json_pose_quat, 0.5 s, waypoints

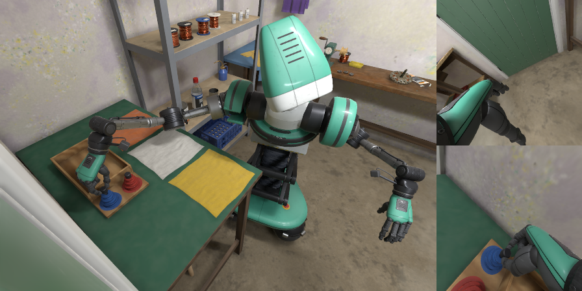R 673 -503 873, 0 0 -100, 100 -9 0, 7, tips 15 31 124, 16 62 125, 7 45 62, -10 42 56, -22 42 51. L 311 459 684, 0 0 -100, -100 0 0, 96, tips 15 12 123, 21 -106 124, 4 -106 125, -13 -107 122, -28 -104 102. Base. Camera 930 43 1488, -67 -29 -68, -39 92 -1
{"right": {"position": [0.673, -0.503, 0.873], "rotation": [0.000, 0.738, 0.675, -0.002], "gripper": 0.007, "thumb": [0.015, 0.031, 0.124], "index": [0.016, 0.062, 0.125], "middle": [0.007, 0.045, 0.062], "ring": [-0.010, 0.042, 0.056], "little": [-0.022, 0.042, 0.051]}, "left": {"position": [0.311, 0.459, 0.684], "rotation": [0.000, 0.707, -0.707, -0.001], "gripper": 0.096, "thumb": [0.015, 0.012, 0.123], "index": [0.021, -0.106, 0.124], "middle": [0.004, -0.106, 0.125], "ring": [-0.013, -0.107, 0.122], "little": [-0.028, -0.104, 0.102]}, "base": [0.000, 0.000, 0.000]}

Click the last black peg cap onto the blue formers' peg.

{"right": {"position": [0.672, -0.503, 0.869], "gripper": 0.000, "thumb": [0.017, 0.049, 0.118], "index": [0.018, 0.045, 0.119], "ring": [-0.011, 0.042, 0.056]}}
